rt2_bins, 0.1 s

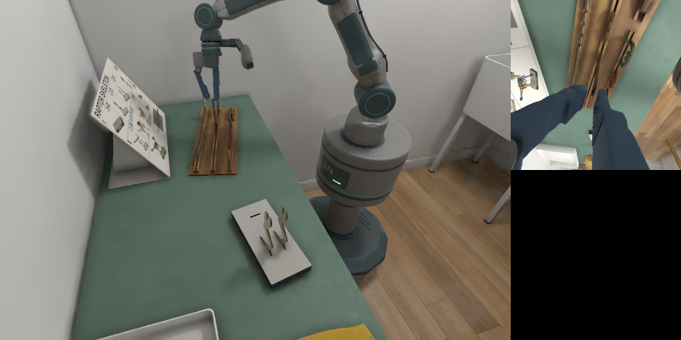R 515 -309 174, 17 27 -95, -84 54 0, 15. Camera 923 532 649, -43 -61 -66, -82 57 0

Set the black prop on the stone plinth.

0 128 128 120 128 128 128 213
